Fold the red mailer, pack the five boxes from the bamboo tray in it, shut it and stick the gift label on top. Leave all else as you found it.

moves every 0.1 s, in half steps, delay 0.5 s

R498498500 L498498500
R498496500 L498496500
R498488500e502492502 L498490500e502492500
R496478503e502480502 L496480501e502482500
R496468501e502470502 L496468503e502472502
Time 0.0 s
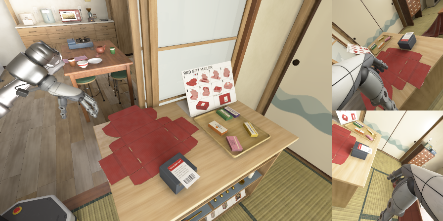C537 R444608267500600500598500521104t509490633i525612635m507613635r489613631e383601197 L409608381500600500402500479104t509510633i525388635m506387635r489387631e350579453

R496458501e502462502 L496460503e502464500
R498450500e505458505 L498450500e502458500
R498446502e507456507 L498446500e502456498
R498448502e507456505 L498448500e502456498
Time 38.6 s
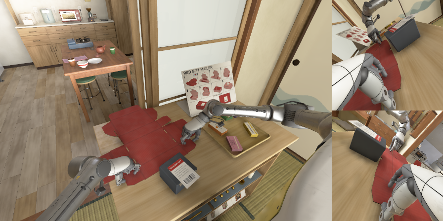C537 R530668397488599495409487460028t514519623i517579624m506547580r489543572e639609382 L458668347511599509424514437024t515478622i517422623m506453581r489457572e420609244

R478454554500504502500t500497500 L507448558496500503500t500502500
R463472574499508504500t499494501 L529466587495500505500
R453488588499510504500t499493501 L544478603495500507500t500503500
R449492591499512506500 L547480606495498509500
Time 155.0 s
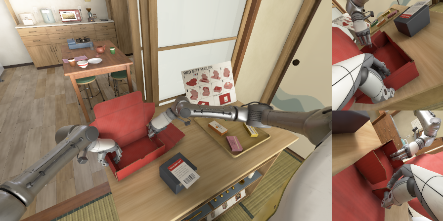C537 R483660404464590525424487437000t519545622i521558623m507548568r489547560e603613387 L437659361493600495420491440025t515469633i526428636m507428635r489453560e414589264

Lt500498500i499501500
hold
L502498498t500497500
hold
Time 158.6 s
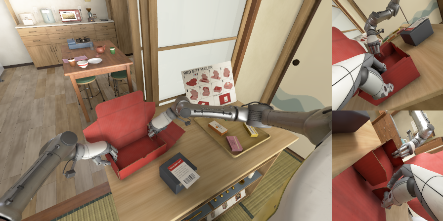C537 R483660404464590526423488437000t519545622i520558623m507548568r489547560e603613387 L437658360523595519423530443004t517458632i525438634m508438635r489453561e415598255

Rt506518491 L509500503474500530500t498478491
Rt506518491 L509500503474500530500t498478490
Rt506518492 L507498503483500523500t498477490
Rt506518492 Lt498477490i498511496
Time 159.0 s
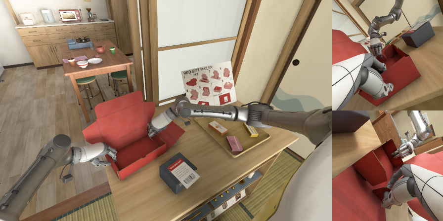C537 R483660404464590526423488437000t519545622i520558623m507548568r489547560e603613387 L437658360523596518423529443004t517457632i525437635m507437635r489453560e416598254

Rt506518492 L502498500498500502500t498476489m500510495
Rt506518491 L500498498t498476489
Rt506518491 Lt497477490
Rt506518491 L502500500t496481492i499509497m500508496
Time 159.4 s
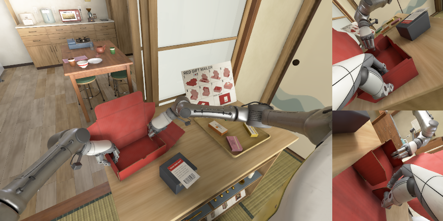C537 R483660404464590526423488437000t519545622i520558623m507548568r489547560e603613387 L437659360501600501420501440004t517458633i525438634m506438634r489453560e413590262

Rt506518491 L502504500t496484494i499507498m499507497
Rt506518491 L502510500t495486495i499506498m499506498
Rt507518491 L502518498t495487495i499505498m499505498
Rt507518491 L500524498t495488495m500504498
Rt507518491 L500528498t494489496i500504499
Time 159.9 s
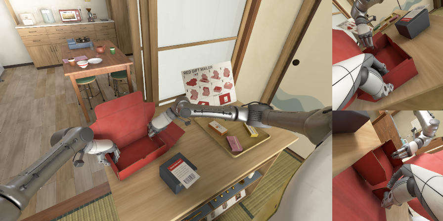C537 R483660404464590526423488437000t519545622i520558623m507548568r489547560e603613387 L437659360500600500420500440004t517458633i525438634m507438634r489453560e413589262

Rt507518491 L499532496t501487496
Rt507518491 L497538494t501487496
Rt507518491 L497538494t501487496
Rt507518491 Lt501487496
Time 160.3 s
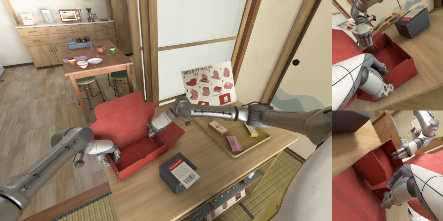C537 R483660404464590526423488437000t519545622i520558623m507548568r489547560e602613387 L437660360500600501420500440004t517459633i525438634m506438634r489453559e414590262

Rt507518491 L497522494t501487496
Rt507518491 L499502494t501487496e499494504
Rt507518491 L499496496t501487496
Rt507517491 Lt501486496i499504499m500505499
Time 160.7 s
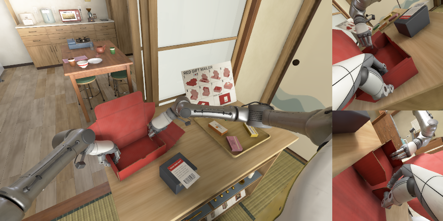C537 R483660404464590526423487437000t519545622i520558623m507548568r489547560e602613387 L437661361498600502420500441005t517461633i525439634m506439633r489453558e414591263

Rt507517492 L501498496t501487495i499505498
Rt507518492 Lt501487496i499506498m500506498
Rt506516493i502484491 Lt501486495i499507498m499507497
Rt503507497i501492496 L502500498t502478491i498510496m499510495
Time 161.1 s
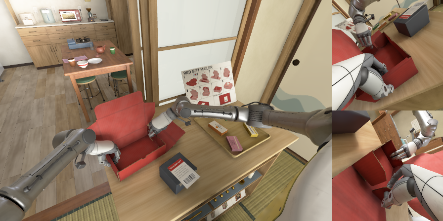C537 R483660404464590526423487437000t519545622i520558623m507548568r489547560e602613387 L437661360498600501419499441005t517460633i525439634m507439633r489453559e414590263

R502500498t500500499i500499500 L502502498t502477491i498511496m499511495
Rt500499500i500501500 Lt502477491
R502498500t500499500 Lt502477491
R504486497t500499500i500501500 Lt502477491
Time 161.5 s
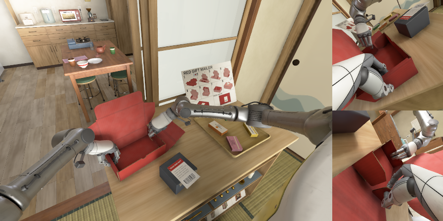C537 R483660404464590526423488437000t519545622i520558623m507548568r489547560e603613387 L437660360500600501420500440005t517460634i525438635m507439634r489453559e414589262

R505470495t500498500i500502500 Lt502477491
R509448493500500498500t499494499i500505499m500500502r500499502 Lt502477491
R513432492495500495500t498491500i498509499m500499506r500498505 Lt502477491
R519428493488500488500t498488501i498511500r500499506 Lt502477491
R523434494481500479500t498490501m499500507r500499506 Lt502477491
R526438500476498473500i499505500m499500506r500499505 Lt502477491
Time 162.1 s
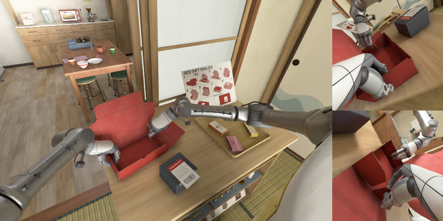C537 R483659404464590525424488437000t518543622i520561624m507548568r489547560e603613387 L437660360500600501420500440004t517459634i525439635m506439634r489453559e414589262

R526440500475498471500m499500506r500498504 Lt502477491
R520456499483498478500r500499503 Lt502477490
R510478498490500489500r500499502 Lt502477490
Lt502477490
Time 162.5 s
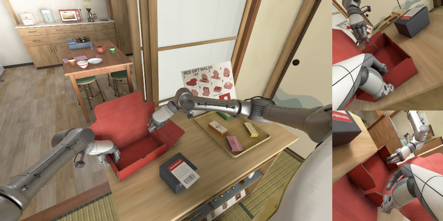C537 R486647403468592522423488437008t517534622i519569623m507547573r489545565e605607391 L437660360500600501420500440004t517459634i525439635m506439634r489453559e414589262

Lt502477491
Lt502477491
Lt502477491
Lt502477490m499511494
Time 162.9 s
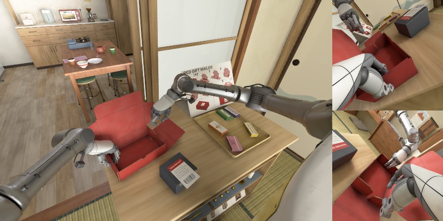C537 R491636402485599508422493438016t516528622i518574623m506547580r489544570e601595396 L437660360500600501420500440004t517459634i525439635m506439634r489453559e414589262

Lt502477490
R502498498 Lt502477490
Lt502477491
Lt502477491
Lt502477491
Ri500500501 Lt502477491
Rt499496504i500506506m500500507 Lt502477490
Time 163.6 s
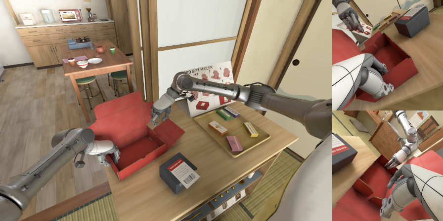C537 R491636402486599507422493438016t516528622i518574623m506547580r489543571e601595396 L437660360500600501420500440004t517459634i525439635m506439634r489453559e414589262

Rt496484511i500519512m499505526 Lt502477490
Rt494471512i503531511m499531548 Lt502477490
Rt494467506i505528505m500558547 Lt501477491
Ri505514500m501555528 Lt501477491
Ri505507499m501535507 Lt501477491
Rm501516500 Lt501477490
Lt501477490
Rt500502500i501498500m500499500 Lt501477490
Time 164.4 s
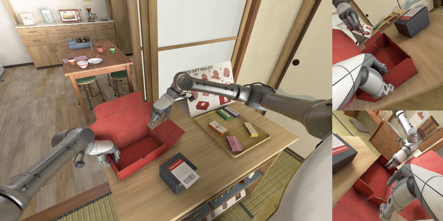C537 R491636402486599507422493438044t513514633i519595636m505551607r489543571e601595396 L437660360500600501420500440004t517459634i525439635m506439634r489453559e414589262

R513502508498500500500t501505501i500494501m500492500 Lt501477491
R532508521494500503500t501508501i500491501m500489500 Lt501477491
R543510530491502505500t502510500i500490500m500489500 Lt501477491
R548512533489502506500t502510500i500489500m500489500 Lt501477491
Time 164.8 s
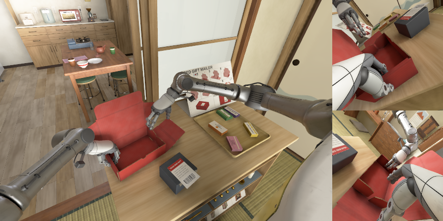C537 R491636402486599507422493438103t509491633i525612635m507608635r489543571e601595396 L437660360500600501420500440004t517459634i525439635m506439634r489453559e414589262

R545510531488502504500t501509500i500491500m500489500 Lt501477490
R545512531490502503500t501509500i500491500m500489500 Lt501477490
R545512531490502503500t502510500i500490500m500489500 Lt501477490
R545512531490500503500t502510500i500490500m500489500 Lt501477491
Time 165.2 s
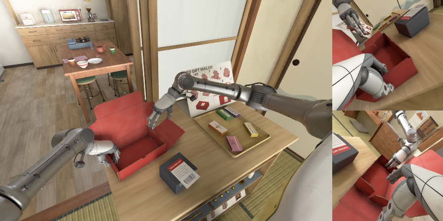C537 R494636404485599505422491438094t510495634i525606636m507604635r489543571e603595396 L437660360500600501420500440004t517459634i525439635m506439634r489453559e414589262

R545512531490500503500t502510500i500490500m500495500 Lt501477491
R545512531490502503500t502509500i500495500m500495500 Lt500477491
R543512532488502504500t500503500i500495500m500498500 Lt500477491
R543510532488502504500t500503500 Lt500477490m500511494
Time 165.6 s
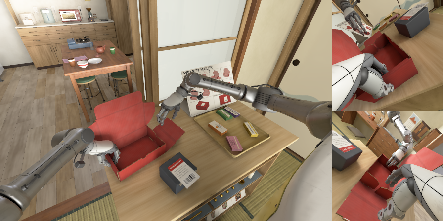C537 R503639410481598498421484441069t511507634i525594636m507590635r489543571e610597395 L437660360500600500420500440004t517459634i525439635m506439634r489453559e414589262

R543512530490502503500t500502499i500496499m500498499 Lt500477490
R545512530490502503500t500499500i500499500m500499500 Lt500477490
R543518530491502505500t500501500m500501500 Lt500477491
R541526528489500506500m500501500e494506499 Lt500477491
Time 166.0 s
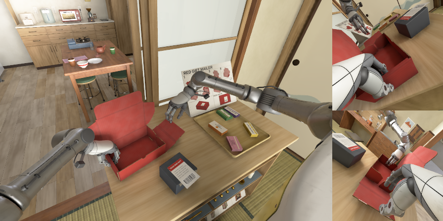C537 R512642417478597491421477442046t513519634i525582636m507581635r489543571e615598394 L437660360500600501420500440004t517459634i525439635m506439634r489453559e414589262

R529536520489500508500e486510498 Lt500477491
R516544512491500507500t500501500 Lt500477491
R504552501491500507500 Lt500477490
R497552494493500509500 Lt500477490
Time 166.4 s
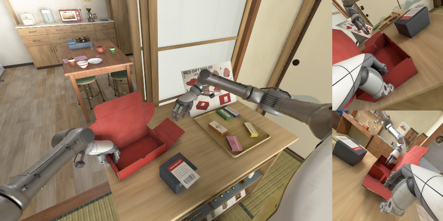C537 R522645424475595483422470446041t514521634i525578635m507578635r489543571e619600393 L437660360500600501420500440004t517459634i525439635m506439634r489453559e414589262

R486542486493500509500 Lt500477490
R474526478493500509500 Lt500477491
R465496471493500507500 Lt500477491
R465468471495502507500 Lt500477491
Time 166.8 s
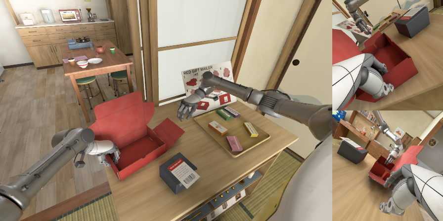C537 R527651428470592477423462448041t514522634i525579636m507579635r489543571e617602392 L437660360500600500420500440004t517460634i525439635m506440634r489453559e414590262

R465452469497500507500 Lt500477490
R463450467m500506502 Lt500476490i498509496
R458454464m501507503e497490507 Lt500476490m500510495
R453460461m501509503 Lt500476490
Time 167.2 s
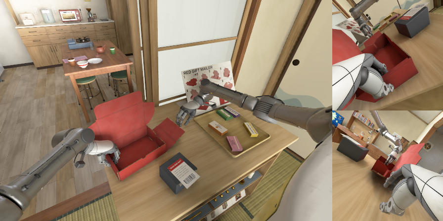C537 R524660425464589471426454451040t514522634i525579636m507579635r489543571e612608390 L437660360500600500420500440004t517459634i525439635m506440634r489453559e413590262

R451470459m501509503 Lt500476490i499508497
R449478457m501506502 Lt500476490
R447484456m500503501 Lt500476490
R447488456m500501500 Lt500476490
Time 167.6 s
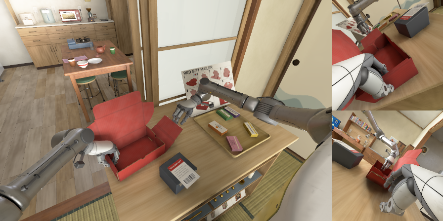C537 R516650420459586469428449453037t514523634i525579636m506573633r489543571e613608389 L437660360500600500420500440004t517461634i525440634m506441633r489453559e414590262

R449494455m500500499 Lt500476490
R449498457m500499499e471504498 Lt500476490
R463500469m500499499 Lt500476490
R484498486m499498500 Lt500476490
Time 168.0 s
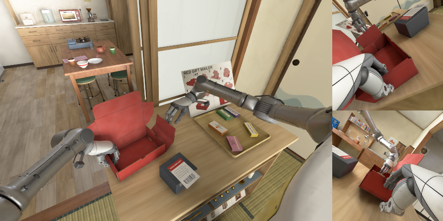C537 R508645413460586469428449452042t514523634i525579636m507582636r489543571e612608390 L437660360500600500420500440004t517460634i525440634m506440633r489453559e413590262

Lt500476490
Lt500476490
Rm500499500 Lt500476490
R499500496502500498500 Lt500476490
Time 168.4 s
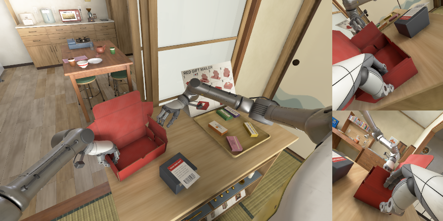C537 R497644404460586469428450452042t514523634i525579636m507582636r489543571e607609389 L437660360500600500420500440004t517460634i525440635m506440633r489453559e413590262

R485498492505498493500 Lt500476490
R472498486510494488500 Lt500476490
R467498483517494481500 Lt500476490
R473502482524494474500 Lt500476490
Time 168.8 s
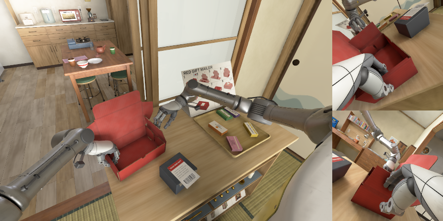C537 R494644402460586469428450452040t514523634i525579636m506579636r489543571e606609389 L437660360500600500420500440004t517460634i525440635m506440633r489453559e413590262

R479504485530494469500 Lt500476490
R482510487531494465500 Lt500477490
R484518486531494465500i501503500 Lt500477490
R486526488527494467500i501503500 Lt500477490
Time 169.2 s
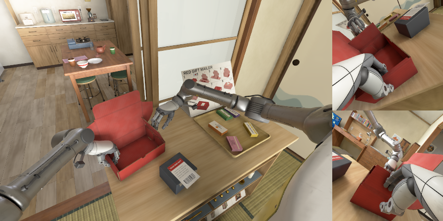C537 R491644401466590472427456448040t514523634i525579636m507578635r489543571e603607390 L437660360500600500420500440004t517460634i525439635m506440633r489453559e413590262

R486530486517496479500 Lt499477491
R485530484 Lt499477491
R485532484m500503501 Lt499477491
R486530486i500499500m500504501 Lt499477491
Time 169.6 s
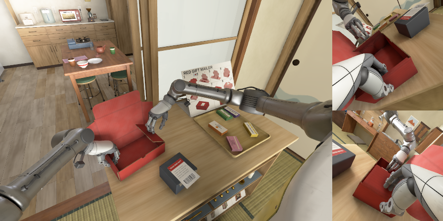C537 R487645399488599490423484439039t514523634i525577635m507578636r489543571e595599394 L437660360500600500420500440004t517460634i525439635m506440634r489453559e414590262

R493520491 Lt499476490
Rm500502501 Lt499476490
Lt499477491
Lt499477491
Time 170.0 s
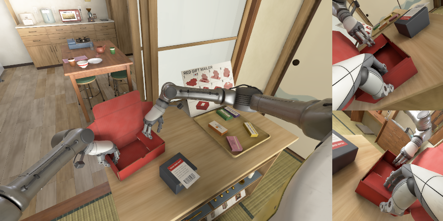C537 R484651397500600500423500436039t514523634i526580635m507577635r489543571e586596394 L437660360500600500420500440004t517460634i525439635m506440633r489453559e414590262

Rt500502500i500498500m500501501 Lt499477491
R506506499502500498500t501505500i500495500 Lt499477491
R506508501503500495500m500501500 Lt499477490
R506508501505500493500t500501500i499499500m500499500 Lt499477490
R506506501505500493500t500506499i499497499m500496499r500500499 Lt499477491
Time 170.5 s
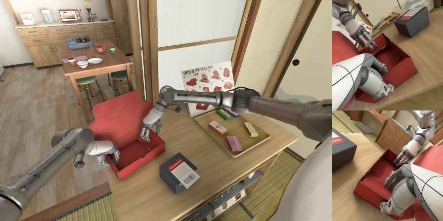C537 R482654395500600500423500436040t514523634i526579635m507580635r489543571e584598393 L437660360500600500420500440004t517460634i525439635m506440634r489453559e414590262

R506506501505500495500t500505499r500501498 Lt499477491
R507506503505500495500t500506499i500496499m500495499r500501497e492488503 Lt499477491
R507506503505500495500t500505499e490492502 Lt499477491
R507504503505500493500t500504499i500496500e490494500 Lt499477491
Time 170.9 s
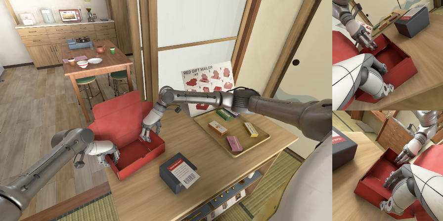C537 R482654395501600501423502436038t514525634i526577636m507581635r489543571e584598393 L437660360500600500420500440004t517460634i525439635m506440634r489453559e413590262

R506506501505500493500t499503499m500496499r500500499 Lt499477491
R506504501505500495500t499502500i499496500 Lt499477491
R506504501503500495500t499501500 Lt499477491
R507504503503500495500t499501500 Lt499477491
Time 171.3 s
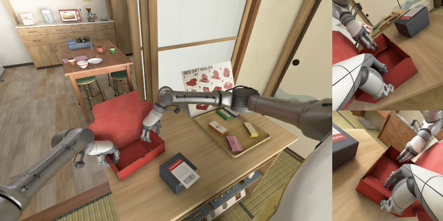C537 R483656396506600505423508436032t515529634i526576635m507578635r489544568e583596394 L437660360500600500420500440004t517460634i525439635m506440634r489453560e414590262

R505506503505500493500t499501500 L502502500t499477491
R505504503505500495500i500498499 Lt499477491
R504502501 Lt499477491
Rt500503499i500496499m500498500 Lt499477491
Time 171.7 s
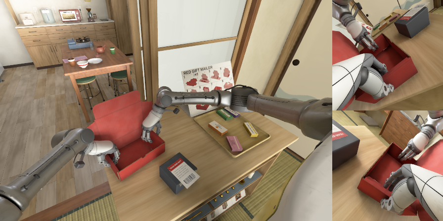C537 R484657396509599508424512437028t515531633i525575635m507576635r489544568e582596394 L437660360500600500420500440004t517460634i525439635m506440634r489453560e413590262

Rt500503499i500496500 Lt499477491
Rt500503499 Lt499477491
R502498500t499501500 L502498500t499477491
Rt499500500 Lt499477491
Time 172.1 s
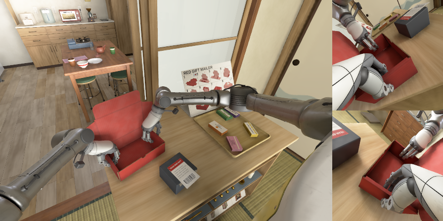C537 R484657397513599511424517437027t516532633i525574635m507575634r489544568e581595394 L437660360500600500420500440004t517460634i525439635m506440634r489453560e414590262

Rt499501500i500497499m500498500 Lt499477491i498510496
Rt500502500i500496499 Lt499477491
Rt500502500m500498500 Lt499477491
R504500499t500502500 Lt499477491
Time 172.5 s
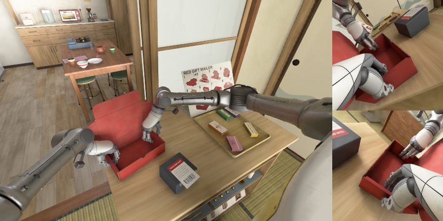C537 R484657397513599511424517437023t516534632i525573635m507574634r489544568e581595394 L437660360500600500420500440004t517460634i525439635m506440634r489453560e414590262

R504502499t500502500 Lt499477491
R504502501500500498500m500498500 Lt499477490
R504502499t500503500 Lt499477490
Ri499496500m500498500 Lt499477490
Rt500503499m500497499 Lt499477491
R504500501499500504500t500505498i500495499m500497499 Lt499477491
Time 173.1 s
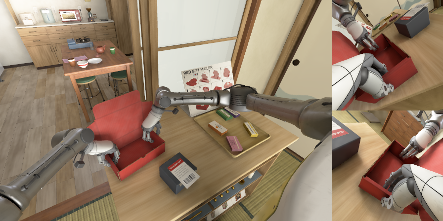C537 R484657397513599511424517437022t516534633i526572635m507573635r489544568e581595394 L437660360500600500420500440004t517460634i525439635m506440634r489453560e413590262

R507500503490500514500t500506498i500494499m500496499r500500499 Lt499477491
R509498505483500521500t500507498 Lt499477491
R509498505481500523500t500508498i499494499m500496499 Lt499477490
R509498505482500525500t500509498i499493498m500495499r500500499 Lt499477490
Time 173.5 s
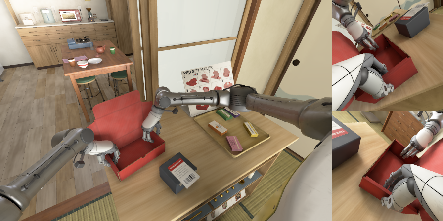C537 R484658397513599511424517437020t516535634i525571635m507572635r489544568e580595394 L437660360500600500420500440004t517460634i525439635m507440634r489453560e414590262

R509500505480500525500t500509498i499492498m500494498 Lt499477490
R509500505480500525500t500510497i499491498r500501498 Lt499477491
R509500505479500523500t500511496i499490497m499493497 Lt499477491
R509500505479500523500t500512496m499492497 Lt499477491
